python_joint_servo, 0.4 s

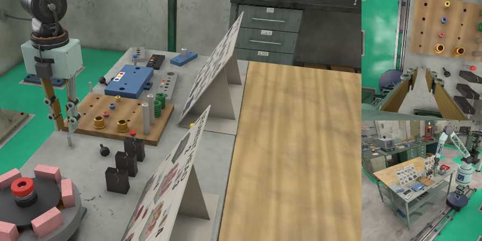R joints 37 39 130 0 11 -38, 491 -351 935, 0 0 -100, 1 -100 0, 30. Torso joints 225. Base. Camera -253 -853 1515, 81 18 -56, 23 -97 2
arm.servo_j([0.651, 0.689, 2.262, 0.003, 0.195, -0.663])
arm.gripper.move(0.030)
torso.move(0.225)
base.move(0.000, 0.000, 0.000)

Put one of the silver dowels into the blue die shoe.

arm.servo_j([0.651, 0.751, 2.262, 0.008, 0.130, -0.668])
